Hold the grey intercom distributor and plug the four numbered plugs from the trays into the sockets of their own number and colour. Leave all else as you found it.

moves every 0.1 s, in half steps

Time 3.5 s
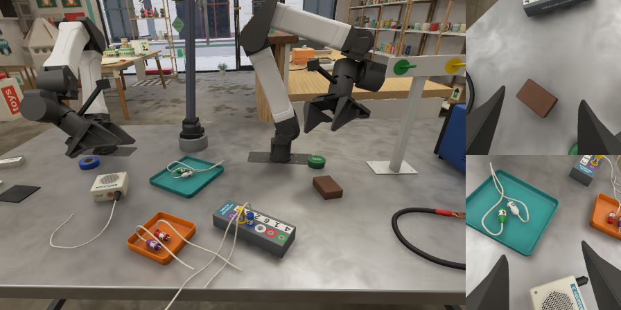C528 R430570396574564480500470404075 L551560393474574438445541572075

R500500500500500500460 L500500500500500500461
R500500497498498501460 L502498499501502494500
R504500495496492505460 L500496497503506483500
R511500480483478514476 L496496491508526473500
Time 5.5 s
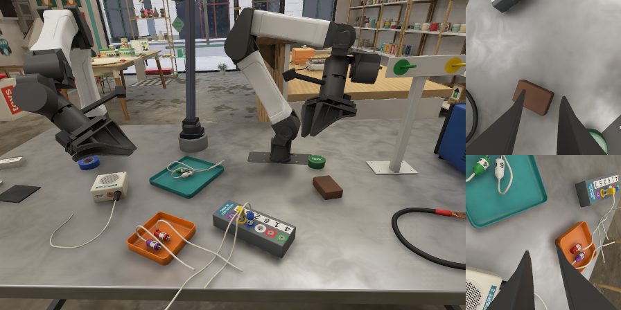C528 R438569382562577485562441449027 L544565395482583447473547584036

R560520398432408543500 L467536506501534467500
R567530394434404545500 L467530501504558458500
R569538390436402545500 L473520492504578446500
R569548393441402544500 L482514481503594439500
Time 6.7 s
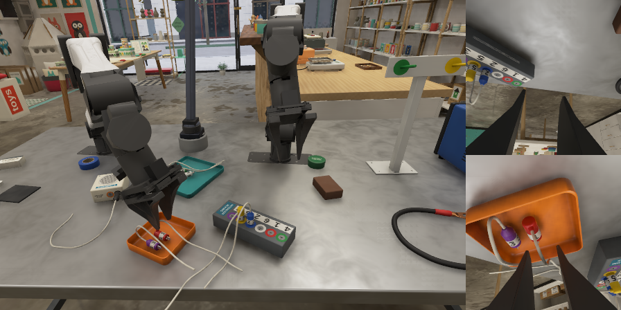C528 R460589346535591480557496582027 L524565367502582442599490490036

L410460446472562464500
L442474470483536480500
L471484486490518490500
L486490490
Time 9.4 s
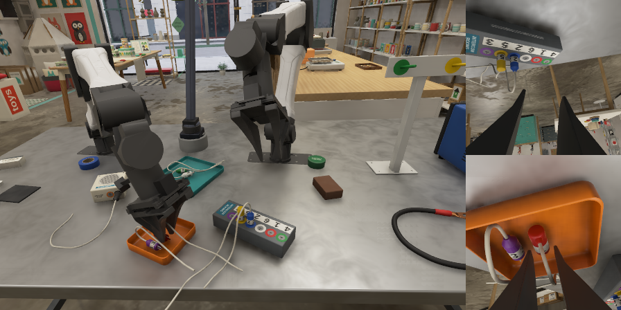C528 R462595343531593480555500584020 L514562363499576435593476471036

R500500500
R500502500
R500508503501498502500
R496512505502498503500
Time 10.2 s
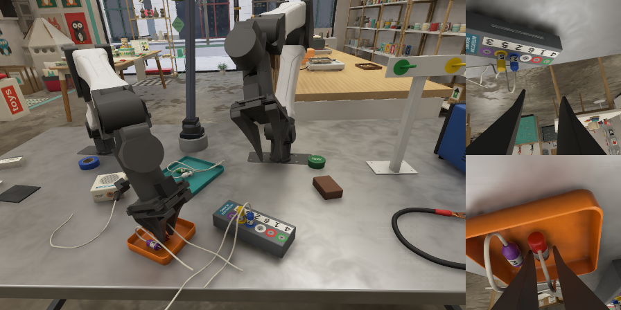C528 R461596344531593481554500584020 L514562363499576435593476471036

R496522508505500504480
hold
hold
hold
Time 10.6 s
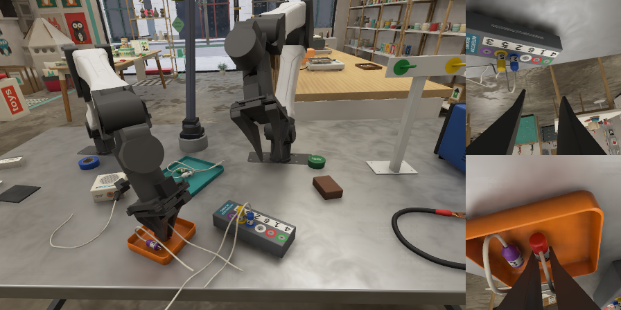C528 R461597344531593481554499584013 L514562363499576435593476471036

hold
hold
R497514507 L496494498494504499500
R496498505504500502500 L497494502493506500500
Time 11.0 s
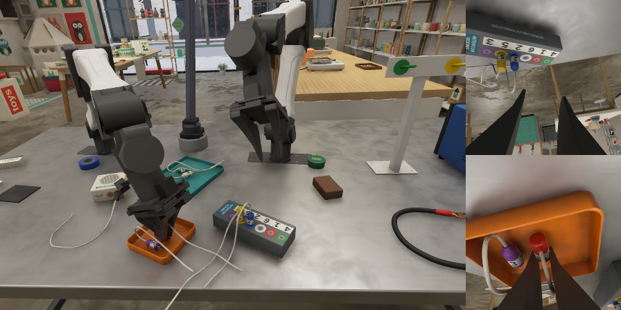C528 R461596344530593481554499584013 L514561363498575434592476470036

R490446500500506497500 L496494501492506499500
R486394498499514488500 L491498501489508498500
R481364504508530473500 L473500500481518494500
R473354510519548457500 L450500499468528493500
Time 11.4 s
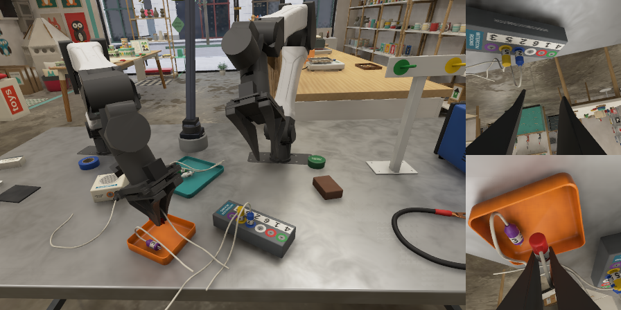C528 R458585345535592483563491577013 L511561363495570429590472466036

R470362514534566447500 L423496495454540491500
R470380514546574443500 L399492496444546490500
R469404519561574447500 L376496497439548489500
R468426525573572451500 L359500502438548492500
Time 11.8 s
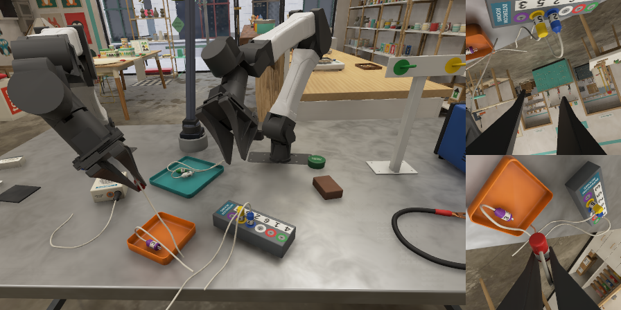C528 R453568347556582488579452537013 L493560362477545414577454455036

R468448528584568456500 L352498509439544497500
R470462524589564459500 L352494512441538500500
R473468517588556462500 L357490513443532506500
R478474511581550465500 L366486511445528509500
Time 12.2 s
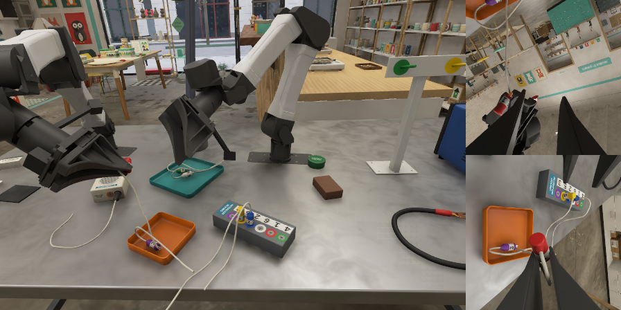C528 R449561350572569503568430479013 L467558363456512411568440458036

R485478506564540469500 L380478507452524515500
R488484504547532477500 L395472501459520514500
R493482500527520483500 L420478498471514511500
R496478501514512488500 L443482496481508508500
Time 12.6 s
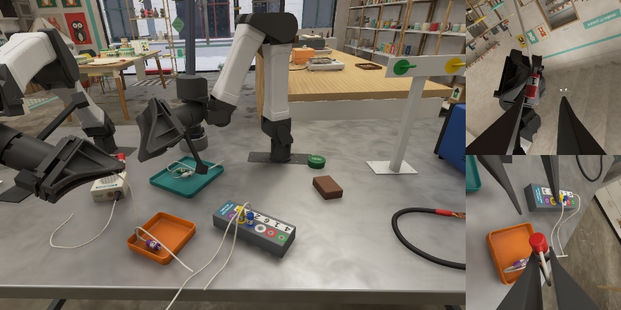C528 R447561351581559507553433449013 L451553363447488416569436465036

R498476501 L466488497
R500478503
hold
hold
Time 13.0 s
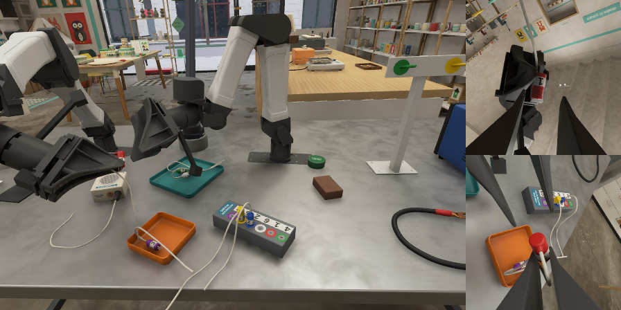C528 R447560351582557507552433447013 L449553362447486416569436466036

L488496501498502501494
L483496497497502502489
L476492487494500502500
L472488478492498503500
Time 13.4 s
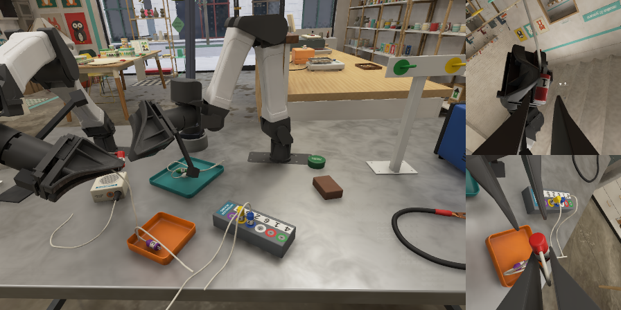C528 R447560351582557507552433447013 L447553361447485416569436468025

L469486478494498502500
L474488477
L480492482
L486496488500500500500
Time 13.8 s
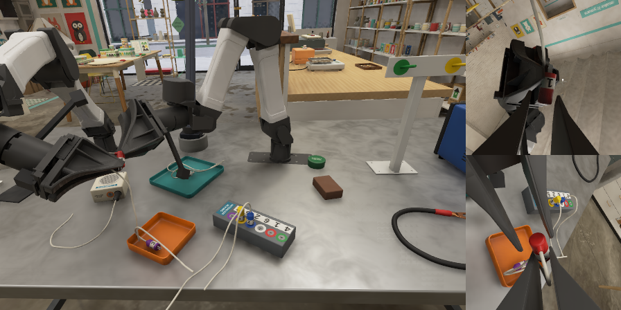C528 R447560351582557507552433447013 L443551358448482416571436469025

hold
hold
hold
L495504493502500499475
hold
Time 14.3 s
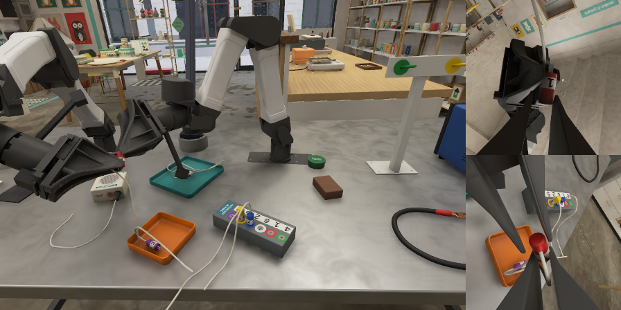C528 R447560351581558507552433447013 L443550358448482416571437470013

hold
hold
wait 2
R500484503499502496511 L493508497500502497500
R498486501 L493510497502502496500
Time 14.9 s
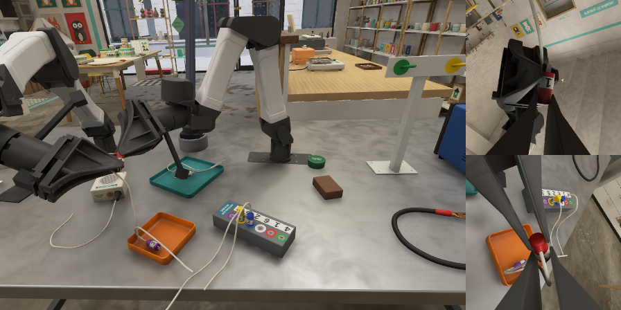C528 R446560351581558507552433447023 L443550358448483416571436469013

R494488499500500497500 L493510497
R488488496
R471472486498500497500
R457456477492502496500
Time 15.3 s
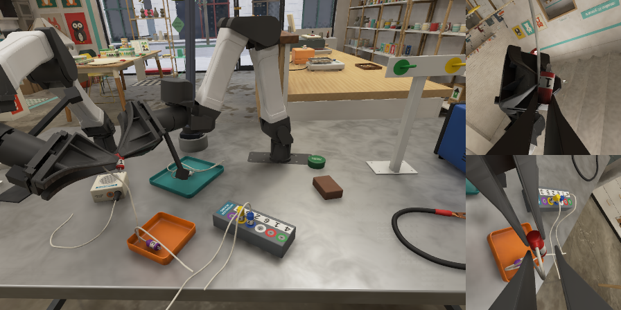C528 R444557350581558506552433447024 L443551358448483416570436469013

R455444478484502499500
R462440485474500501500 L495502496
R483446490463496507500 L499486496500500503500
R500446493454494511540 L509468491501500504500
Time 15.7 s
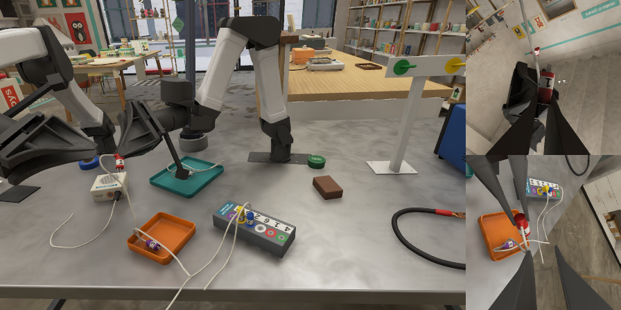C528 R439550347580559499553427457024 L443551357448483416570436469013

R509450496447490515540 L528450478508500501500
R523454501441484517540 L553434460516500498500
R533460506441478520523 L583432444527500496500
R542466507439474521500 L606442435537498496500
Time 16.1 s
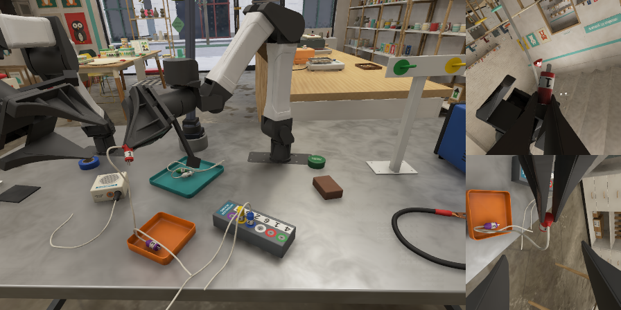C528 R442545347575565488564424486075 L453543350448495415568438462013

R550476509441472524500 L625462434543496499500
R556486510442470526500 L633480435547496504500
R561492511444470528500 L641498440550494509500
R567498511445466529500 L641512447552490515500
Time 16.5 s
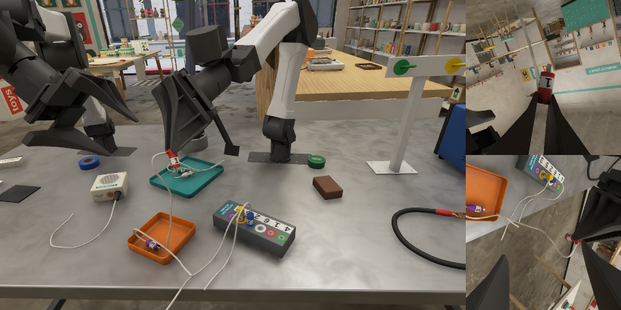C528 R452546349567571480574436520075 L476542339450520416570452447013

R585518513439458536500 L640538455555488520500
R602544516436448545500 L635564466556486524500
R612572519440442550500 L623588484557484528500
R611604522449444553500 L608602500552482529500
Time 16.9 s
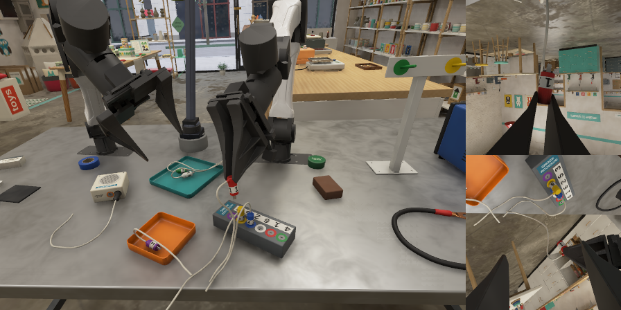C528 R468553352555579472574469560075 L498554334453541422579480442013

R599624523457452547500 L582592508540484526500
R591628521463460538500 L562584515529488521500
R575626523474474526500 L544578518519494513500
R559624522486486518500 L534574520513496508500
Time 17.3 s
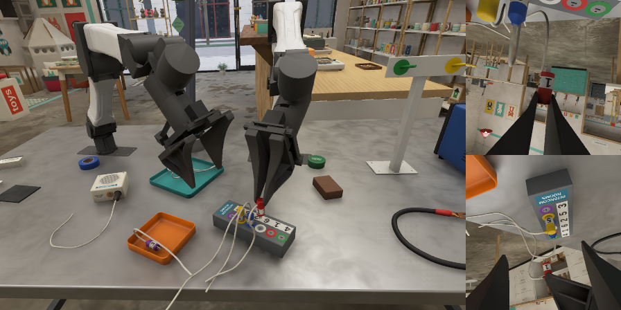C528 R483572356546582465563497577075 L508567336453547426584498445013

R543610519 L527568520
R532596511 L523560518
R522586507 L516546513
R513584505 L511530509
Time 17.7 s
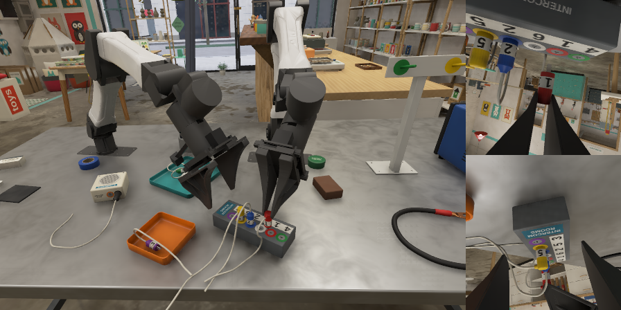C528 R489585357545582464562501579075 L512575338453548426584500446013

R509582506
R507576507
R507562507
R505544507501500502460 L501510502500502500500
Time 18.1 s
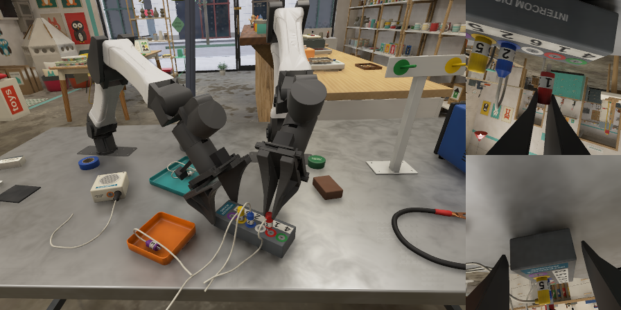C528 R490594358545582464562501579075 L512576339453548426584500446013

R502528503501500502460
R500522503501500502460 L501508502
R501522504501500502490
R502522506501500502490
R501522504501500502490
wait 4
L503508500502498499500
L506512501503498498500
L508514501506496498500
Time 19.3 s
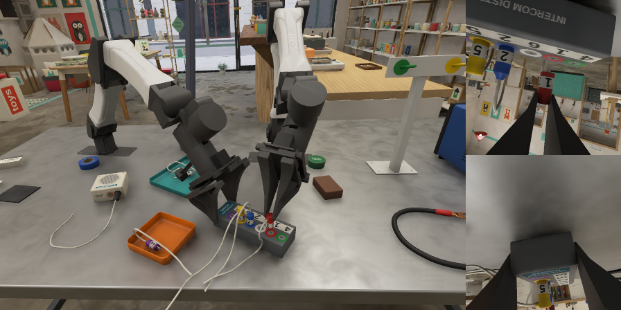C528 R490595358545582464562501579060 L513577339453548426585500447013

L507514503506496498500
L506512501
L507510500
L511508495502494496500
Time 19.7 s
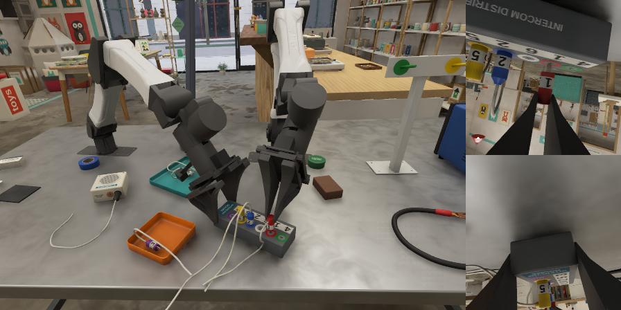C528 R490595358545582464562501579060 L513578339454550426585500447013

L511506492499494496500
L503510500504498499500
L489516513508506504500
L490518514511506505500
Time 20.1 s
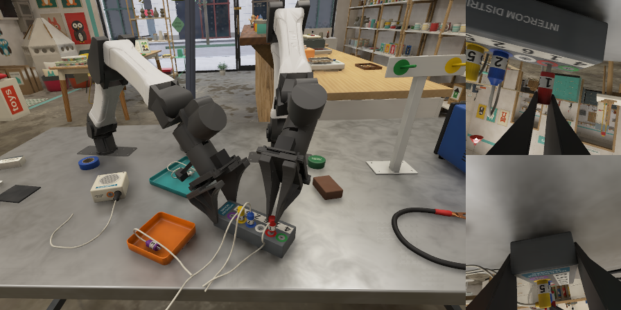C528 R490595358545582464562501579060 L513578338455550426585499448013

L495518511510504503500
L506516501504498499500
L510516497504494495500
L510540517515494497500
L508564539528496498500
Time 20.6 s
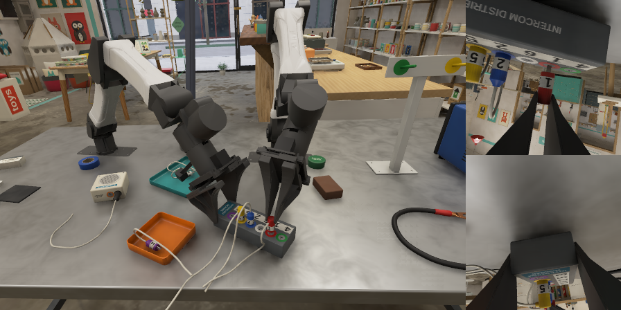C528 R490595358545582464562501579060 L513579339455550426585500448013

L506568543529498496500
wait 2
L514608583550494494500
L520652625572492491500
L528692678596490486500
